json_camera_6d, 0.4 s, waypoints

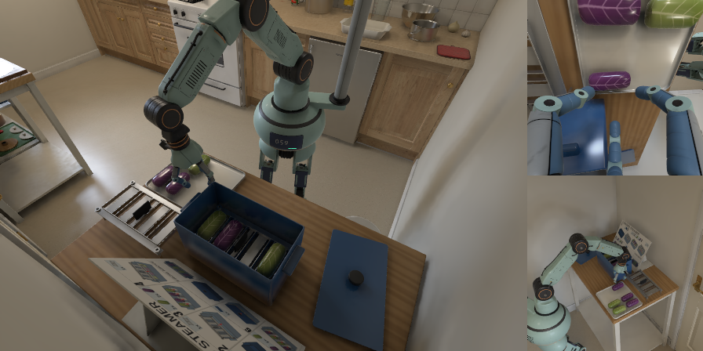R -204 8 859, 18 64 75, 86 -47 21, 67, tips 0 -41 146, 36 21 147, -36 20 147. Base. Camera 750, 0 -69 -72
{"arm": {"position": [-0.204, 0.008, 0.859], "rotation": [-0.486, -0.603, 0.633, 0.856, -0.474, 0.206], "gripper": 0.067, "thumb": [0.000, -0.041, 0.146], "index": [0.036, 0.021, 0.147], "middle": [-0.036, 0.020, 0.147]}, "base": [0.000, 0.000, 0.000]}

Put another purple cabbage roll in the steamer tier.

{"arm": {"position": [-0.204, 0.073, 0.929], "rotation": [-0.517, -0.588, 0.622, 0.840, -0.488, 0.236], "gripper": 0.067, "thumb": [0.000, -0.041, 0.147], "index": [0.036, 0.021, 0.147], "middle": [-0.036, 0.021, 0.147]}, "base": [0.000, 0.000, 0.000]}
